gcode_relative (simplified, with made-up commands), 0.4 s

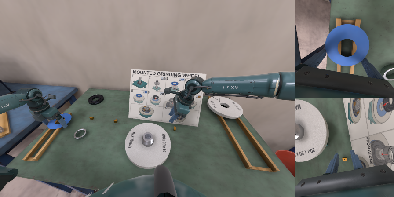R 481 -71 93, 1 30 -95, 100 -1 1, 36. L 409 580 23, -1 1 -100, -4 -100 -1, 110. Base. Camera 115 10 499, 78 9 -62, 12 -99 0

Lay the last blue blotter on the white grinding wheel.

T2 G91 G1 X1.4 Y-0.4 Z-0.7 A0.0 B0.1 C-0.3 S100.8
